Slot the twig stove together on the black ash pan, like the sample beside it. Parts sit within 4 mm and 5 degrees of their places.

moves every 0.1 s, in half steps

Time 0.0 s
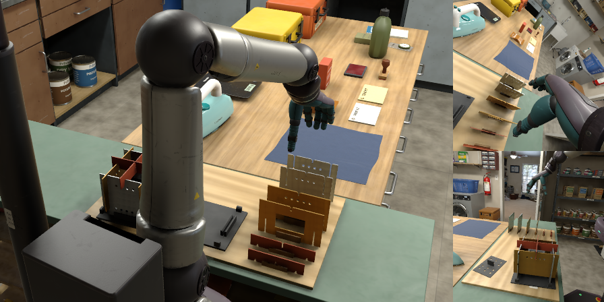C532 R543646502500600500548500587096t515488623i521606624m504606625r487607622l472604602e484562409

R499498498
B499504500
B496513500
B492527500
R493498498 B488540500
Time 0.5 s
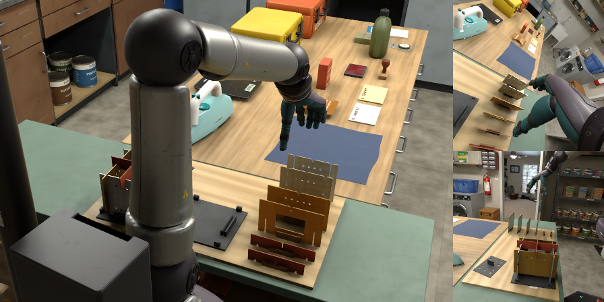C532 R536646503500600500548500587096t515488623i521606624m504606625r487607622l472604602e479562411

B484551500
B482557500
B482560500
B482560500
B483556500
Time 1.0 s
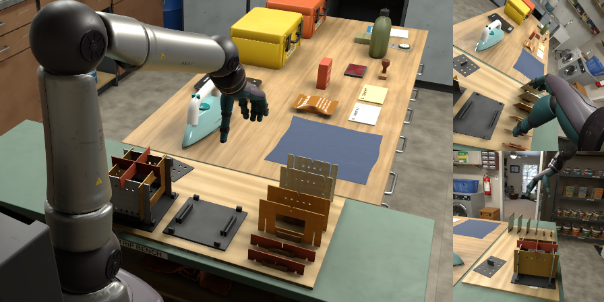C532 R504646510500600500548500587096t515488623i521606624m504606625r487607622l472604602e449562417

R501500498 B485550500
B488540500
B492528500
B496514500
hold
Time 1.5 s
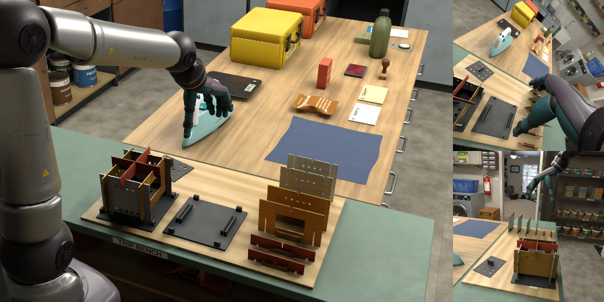C532 R488646514500600500548500587096t515488623i521606624m504606625r487607622l472604602e429562421

hold
hold
hold
hold
hold
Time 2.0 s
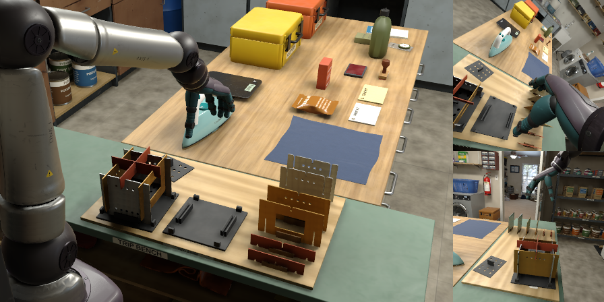C532 R489646514500600500548500587096t515488623i521606624m504606625r487607622l472604602e430562421

hold
hold
R499504498
R499518498e500518500
R499536498e500536500
R501554498e501552502
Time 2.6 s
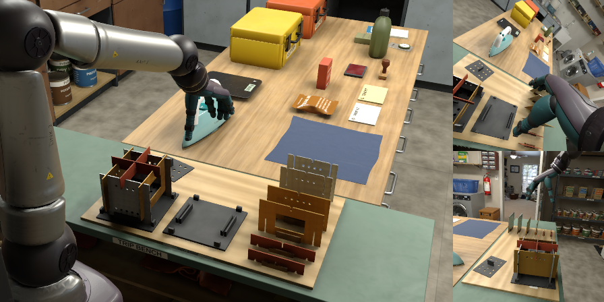C532 R489648514500600500548500587096t515488623i521606624m504606625r487607622l472604602e430564422

R501564498e501556504
R501562498e501556502
R499558498e500556500
R499548498e499556496
R499532496e498546494
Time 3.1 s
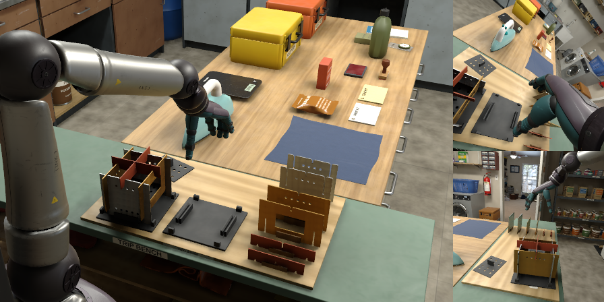C532 R489661514500600500548500587096t515488623i521606624m504606625r487607622l472604602e430576422

hold
hold
hold
hold
R521504501502498499500t500506501i500494501m500493500r500493500l500495503
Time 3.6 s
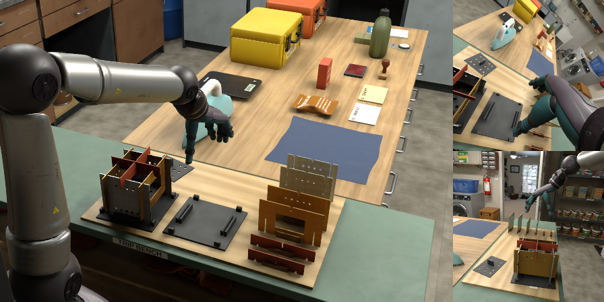C532 R489663514500600500548500588096t515488623i521605624m504606625r487606622l472604602e430579421

R545506505502494499500t500512501i500488501m500488500r500488500l500491505
R582510512506490498500t500512501i500486501m500488500r500488500l500491504
R610512517505484497500t500513500i500488500m500488500r500488500l501490504
R632516521509482496500t500512500i500489500m500488500r500488500l501492503
R642520522509480496500t500512500i500489500m500488500r500488500l500484502
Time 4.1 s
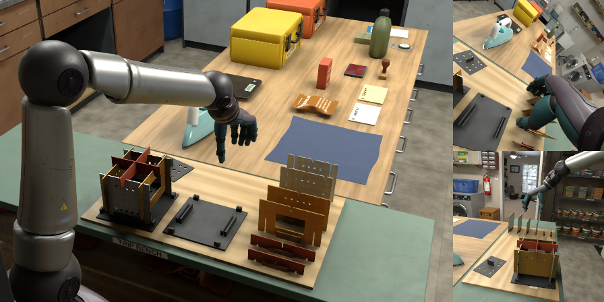C532 R507665517502600503541497591064t515507624i521585626m504587625r488587622l473590609e437581430

R646522521509480496500t500513500i500489500m500488500r500488500l500486501
R646524521509480496500t500511500i500488500m500488500r500488500l500490500
R644528522511482495500t500510500i500488500m500488500r500488500l500491499
R642532520511482495500t500509500i500494500m500493500r500495500l500496500
R631536519509482496500t500502500i500495500m500495500r500495500l500496500
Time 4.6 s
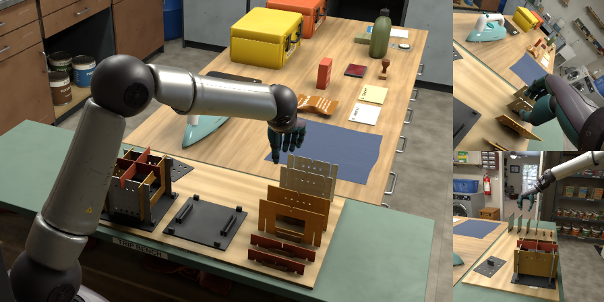C532 R536671522503600509528490596032t515523625i521570626m504570625r488571622l472573609e460591442

R618538516507484496500t500503500m500497500r500497500l500497500
R588538512507488496500t500502499i500497499m500499499
R558534507t501512497i500493498m500497499
R530524503t500504500i500498500m500499500
R511512501502498499500t501509498i500495499m500497499
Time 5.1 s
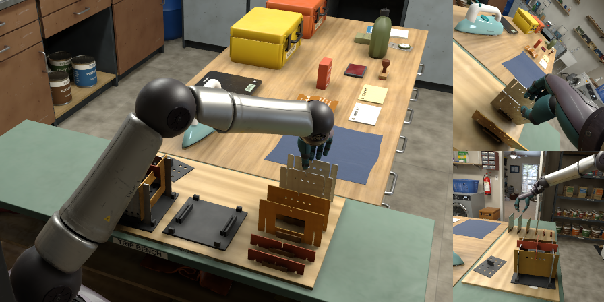C532 R551678524504599513521486597021t516530623i521564625m504567625r488568622l472570609e476602446

R502504499t499495502i500503501m500501501
Rt499496501i500503501m500501501
Rm500501501
Rt500498500i500502500
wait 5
R497498497
hold
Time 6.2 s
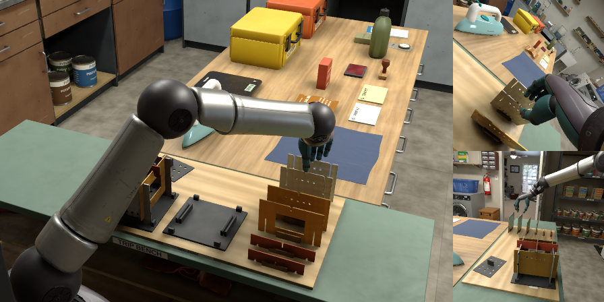C532 R552678525504599513521486597026t515526624i521567625m504567626r488568622l472570609e476602446

hold
hold
hold
R499536502t500504500i500496500m500495500r500495500l500495500
R499570504
R499580504t500504500i500495500m500494500r500495500l500495500
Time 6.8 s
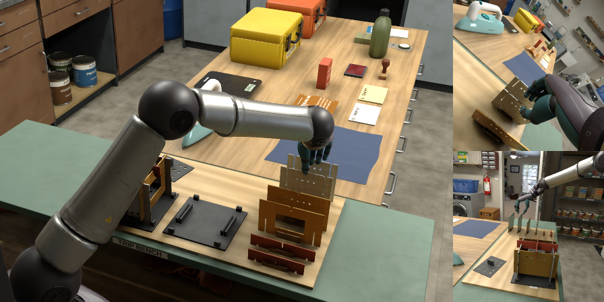C532 R551682525504599513520486597020t515529624i521565625m504564626r488565622l472566609e478604446

R499562504t500504500i500495500m500494500r500495500l500495500e516522514
R498532501i500495500m500494500r500495500l500495500e505512511
R498514499499500498500t500503500i500495500m500494500r500495500l500495500e501508510
Rt500504500i500495500m500494500r500494500l500495500e499504504
Rt500504500i500495500m500494500r500495500l500495500
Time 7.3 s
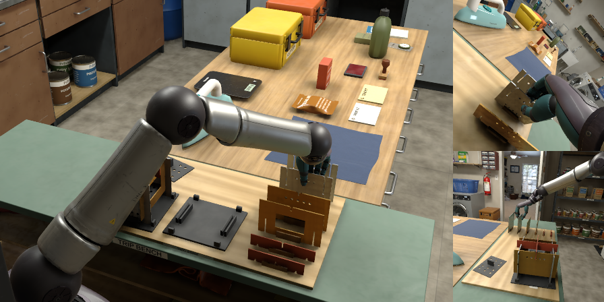C532 R551691525504599513520486597008t515534624i521557625m504555626r488557622l472559609e479606448

Rt500504500i500495500r500494500l501494500
Rt500504500i500495500
Rt500504500
Rt500503499i500498499m500498499r500495500l500495500
Rt501510496i499494497m500496498
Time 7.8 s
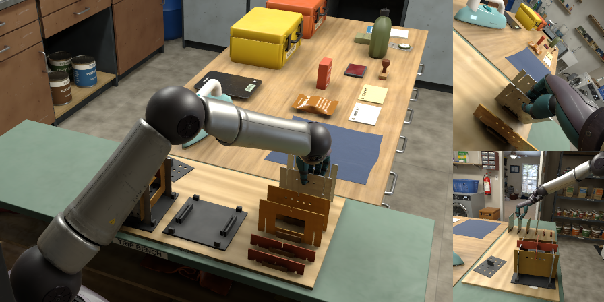C532 R551690525505599513520486597000t515538625i521553626m504551626r487551622l473552609e479606448

Rt502517493i499490495m500495497
Rt502519492i499489495m500495497
Rr501496498
Rm501495498
Rt501517493
hold
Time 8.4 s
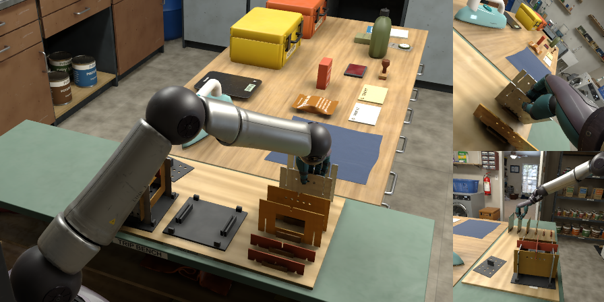C532 R551691525505599513520486597000t516539624i521552625m504550625r488547622l472549609e479606448

R499494498
R499476498
R497450497
R493412496500502500500
R486384493500506500500
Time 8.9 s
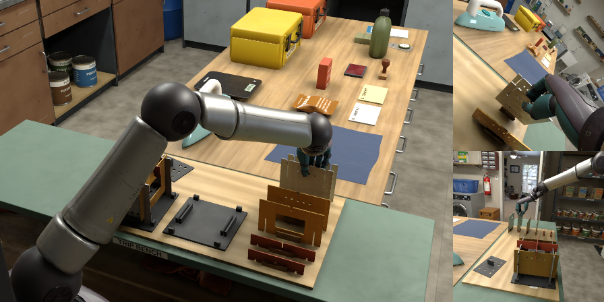C532 R551682525505599513521486597000t516539624i521552625m504550625r488547622l472549609e477604447

R471370493500516500500
R454372491502526501500
R433392489502538501500
R418414487504546501500
R407440485504552499500
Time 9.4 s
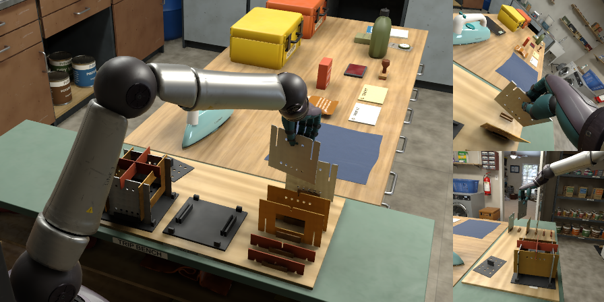C532 R540661524507599513542485590000t516539624i521553625m504549625r488546621l472549609e460592443

R401458485504556499500
R398478483504558501500
R398490483504558501500
R400500483504558501500e389478486
R401508485504558501500e396486490
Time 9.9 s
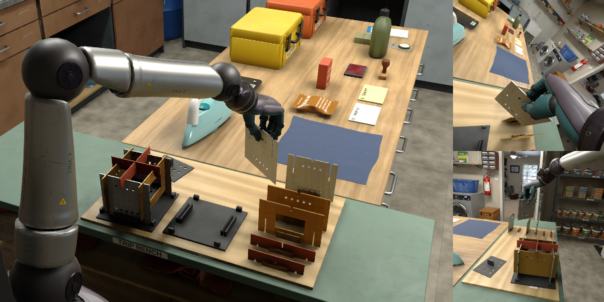C532 R520658521512599512573483566000t516539624i521553625m504549625r488546621l472549609e435583439

R403516484504558501500e403494494
R401522487504558499500e409502499
R403528486504558499500
R403530486504558499500r500499499
R405534484504558499500
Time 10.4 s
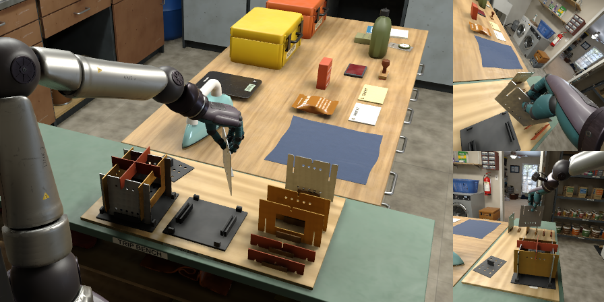C532 R500663518515598510593482532000t516539624i521553625m504549625r488547621l472549609e416583439

R405538484504558499500
R405544484503558497500
R407550483503556497500
R413554484502552499500
R422554486502546499500
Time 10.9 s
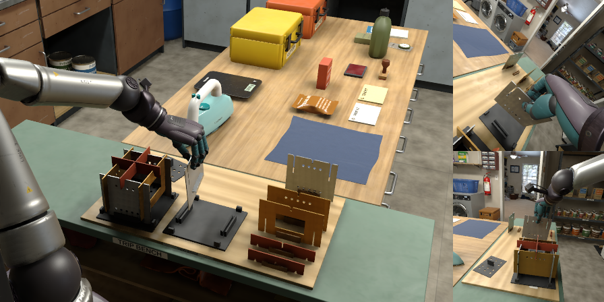C532 R482673516519598506598481494000t516540624i521553625m504550625r488547621l472549609e397591446

R441548489502536501500
R461540492501524502500
R480526493501514502500
R490514494
hold
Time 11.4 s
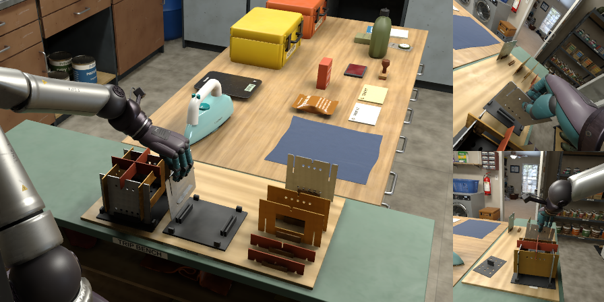C532 R475680515520598504596482480000t516540624i521553625m504550625r488547621l472549609e390597451

hold
hold
hold
hold
hold
R503498497
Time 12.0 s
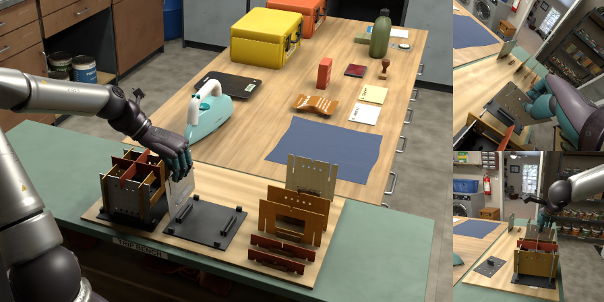C532 R475680515519598504596482480000t516540624i521553625m504550625r488547621l472549609e390597451

Rt500517493m500495497r500499500
hold
hold
R501496498
hold
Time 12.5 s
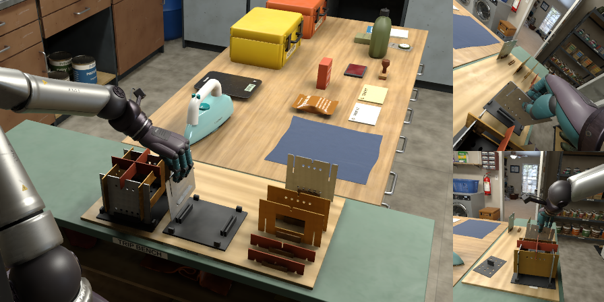C532 R475680515519598504596482480000t516540624i521552625m504549625r487547622l472549609e390597451

hold
R501500498499500498500
R499504498499498496500
R498508499497496497500
R498512499497496497500
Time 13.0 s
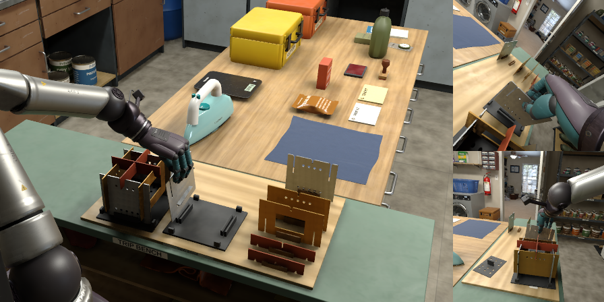C532 R475681515521598503596480481000t516540624i521552625m504549625r487547622l472549609e389598452

R498512499497496497500
R499514498
R499512498
R501512498
R501512498
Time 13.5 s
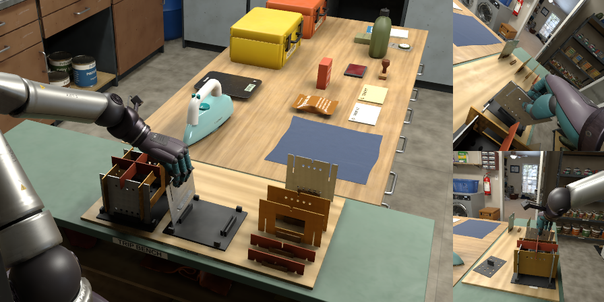C532 R475684515522597502596479483000t516540624i521552625m504549625r487547622l472549609e388599453

R501512498
R499512496
R498510492t499517494r501498499
R498508494498500501500
R501506498494500502500
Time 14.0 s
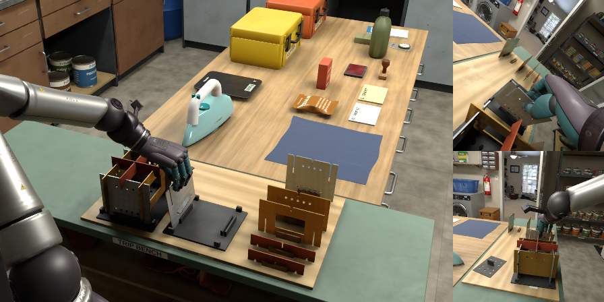C532 R475687515522597502596479483000t515539624i521553625m504550625r488547622l472549609e387600454

R503506503492500502500
R506506507490500503500
R506508509489502505500
R506508509489502505500
R504508509491502504500
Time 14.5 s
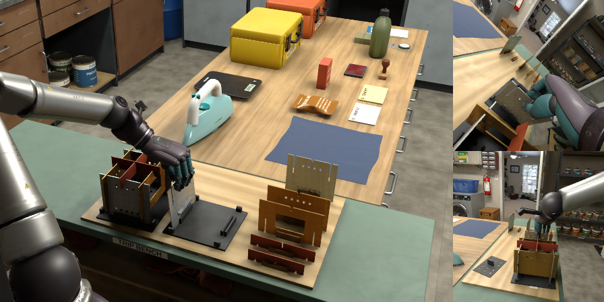C532 R476689516520598495597480484000t515540624i521553625m504550625r488547622l472549609e390602458

R503506505
R502504499496500501500
R501502498
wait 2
Rt499512495i500492497m501497498r500499499
R501500498t500503499i500498499m500499500r500499500
Rt500499500i500501500m500501500r500501500l500501500
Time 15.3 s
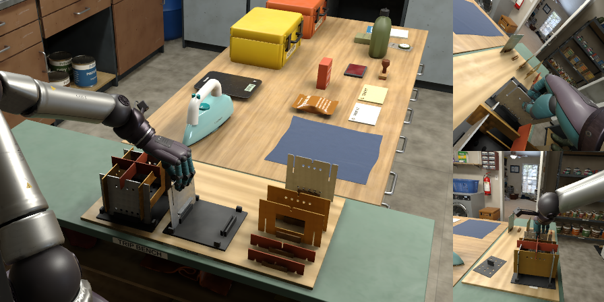C532 R476689517519598492597480484000t515539624i521553625m504550625r488547621l472549609e391603460

R501494498t500497500i500503500m499503500r500504500l500504500
R501476498t500495500i500505500m500507500r499507500l499506500
R504452499502498499500t500485500i500516500m500517500r500519500l500520500
R517428502501490502500t500489500i500512500m500514500r500517501
R537414507501480502500t499493500r501511500l501513500
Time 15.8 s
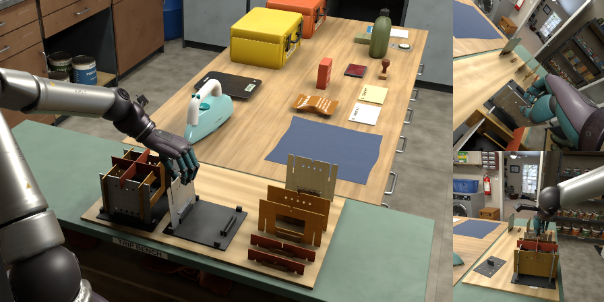C532 R476684517519598493597480485023t516527624i521566625m504564625r487563622l472565610e392600458

R564424514501466502500i500501500r500505500
R586442519501456502500
R599464523501448502500
R606476524501444502500
R608484525501442502500
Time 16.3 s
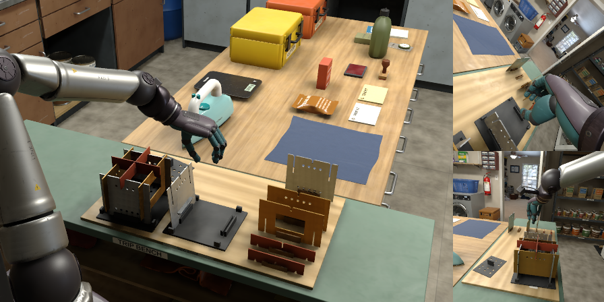C532 R492673522518598498597482514027t515526624i521567625m504567625r487568622l473569610e405592453

R608490523501442502500
R608494525501442502500
R608496525501442502500
R606496526501444502500e629492489
R606498526503444503500e635500485
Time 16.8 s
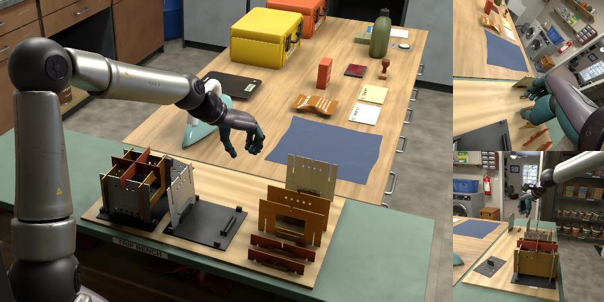C532 R514672527516599503584485552027t515526624i521567625m504567625r487568622l473569610e428588451

R604500524503446503500e639508484
R606504524503446503500e644520481
R606506526502444501500e653532476
R606508526503442503500
R609512527503442503500
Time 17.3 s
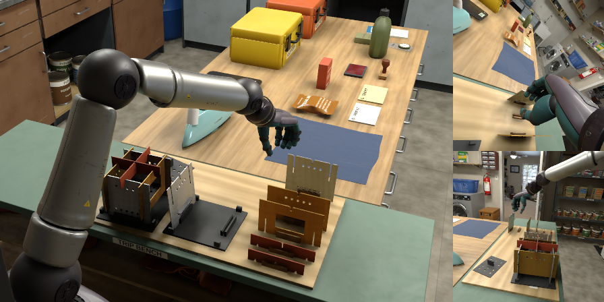C532 R534673533511599508559487580027t515526624i521567625m504567625r487568622l473569610e456592447

R608514525503444503500
R604520524503446503500
R593524523503450503500
R572526516503460503500
R550526510502472501500
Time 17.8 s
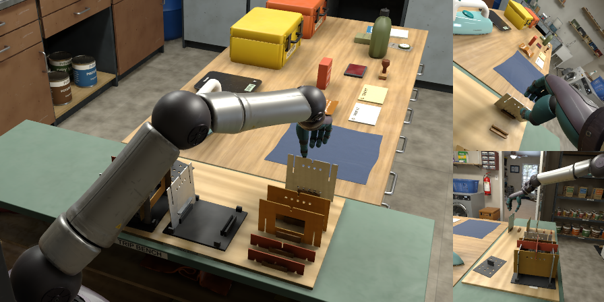C532 R554677538506599511527488595027t515526624i521567625m504567625r487568622l473569610e484610446

R528520503
hold
R504504499500498500500
R500500500
hold
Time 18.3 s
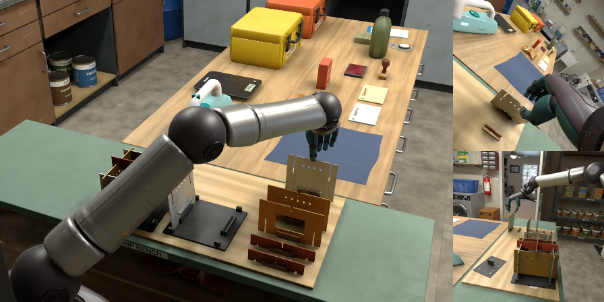C532 R558679539504599512521487597027t515526624i521567625m504567625r487568622l473569610e488616447

hold
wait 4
R496498499
hold
R496498499
hold
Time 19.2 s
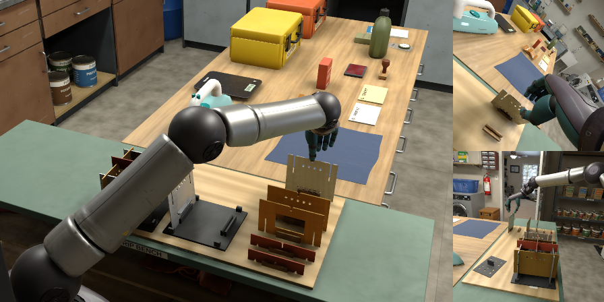C532 R557680539504599512521487597027t515526624i521567625m504567625r487568622l473569610e488615447

hold
R496530501t500504500i500497500m500497500r500496500l500496500
R495558503502500501500t500505500i500495500m500496500r500494500l500495500
R495568503t500505500i500495500m500496500l500494500
R497552503t500504500i500495500m500495500r500494500l500494500
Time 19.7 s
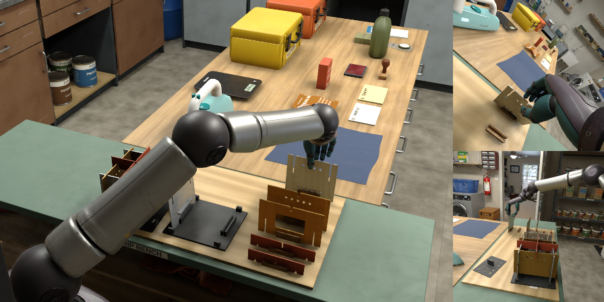C532 R557688540504599513521487597017t515530624i521562625m504563625r487562622l472564610e490618447

R498526501t500504500i500495500m500495500r500494500l500494500
R499512498t500504500i500495500m500495500r500494500l500494500
Rt500504500i500495500m500495500r500494500l500494500
Rt500504500i500494500m500495500r500494500l500494500
R498498499t500504500i500494500m500495500r500495500
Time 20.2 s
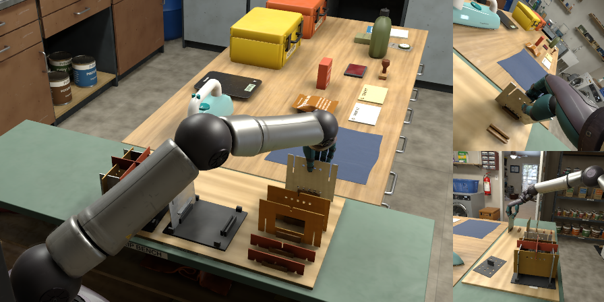C532 R557690540504599513521486597004t515536624i521555626m504555625r487553622l472555610e491619447

Rt500504500i500495500m500495500
Rt500505500
Rt501506498i499495498m501499499r500496500l500496500
Rt502513495i499491496m501499498
Rt502519492i499488495m501497498
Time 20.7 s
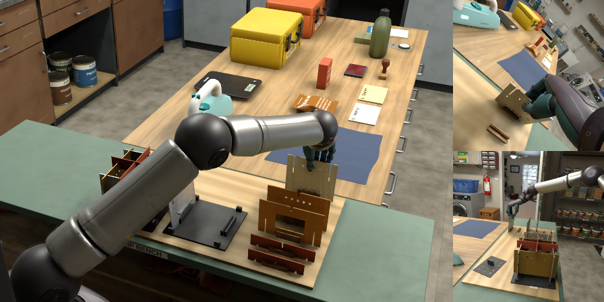C532 R557690540504599513521486597000t515539624i521553626m504551624r487548622l472550610e491619447

hold
Ri498487495m500496499r501496498
hold
hold
R497476497t502518493
R491456498500498500500
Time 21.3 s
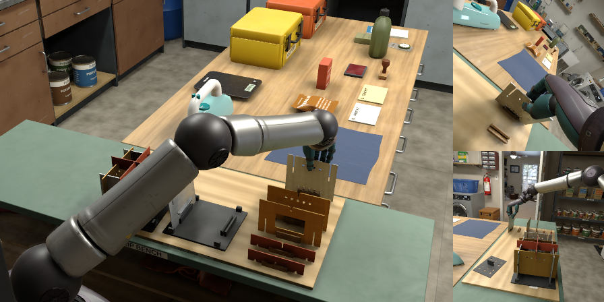C532 R557690540503599513521487597000t515540624i519552626m504551624r487548622l472549610e491619447

R465436499500490500500
R435430498500480500500
R414440488501464502500
R407454477499452504500
R412468463499442504500
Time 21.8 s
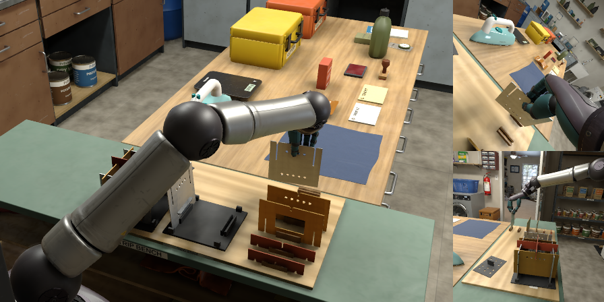C532 R544678538500599513501487599000t515540624i519552626m504550624r488547622l472549610e487611443

R418476455499438504500
R425480450499434504500
R430484446500432506500
R434488445500432506500t501518492r500499499
R437492442500432506500
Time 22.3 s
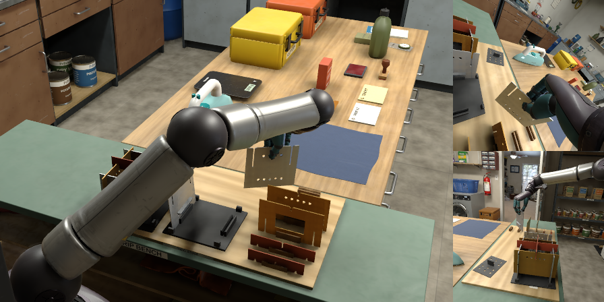C532 R529675529491599511458487590000t515540624i519552626m504550624r487547621l472549610e489610437

R439494442500432506500
R439494442500430506500
R442498439500430506500
R444500438500430506500
R446504438500430506500
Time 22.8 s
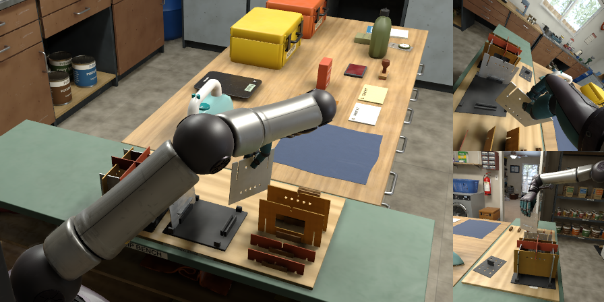C532 R517675517484599505422485561000t515540624i519552626m504550624r487547621l472549610e491613435

R447506440500432506500t500517493i501487494m500497498
R450512443500436506500
R455516448499442504500
R466520459499454504500i498489495
R476522471499468502500
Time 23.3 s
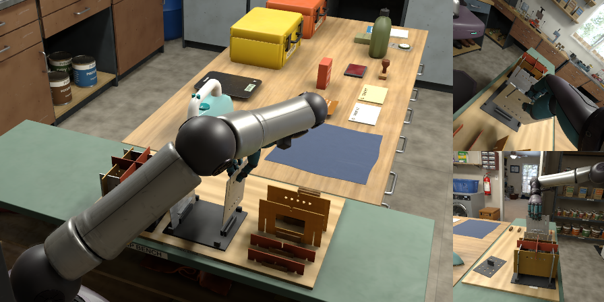C532 R508678506481598497405482525000t515539624i522552625m504551624r487549622l472549610e492614436

R487516483499482502500
R494510491
hold
R497500497
hold
